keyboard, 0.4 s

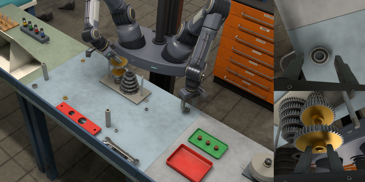R -64 1065 1402, 58 79 21, -34 -1 94, 28. L 302 1202 1201, 0 100 0, -87 0 -49, 58. Base. Camera 1246, 2 68 74, 100 -3 0

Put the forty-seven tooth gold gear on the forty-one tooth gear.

R> a1 f27 x26 L> a3 f27 w4
